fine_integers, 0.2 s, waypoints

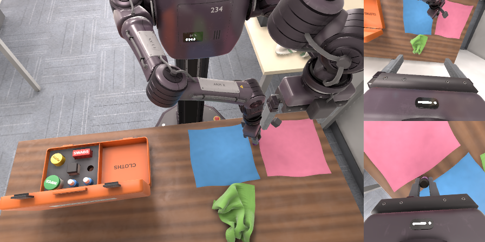R 367 201 44, 20 28 -94, 82 -57 0, 21. L 537 119 493, 0 0 -100, 0 100 0, 110. Base. Camera 770 -135 939, -50 5 -86, 12 99 -2
36727,20118,4398,-26130,-13582,-4635,2131,53690,11896,49260,10,31414,2,11000,0,0,0

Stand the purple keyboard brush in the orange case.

36697,20138,4818,-26133,-13590,-4635,1891,53701,11928,49248,10,31414,-9,11000,4,1,2
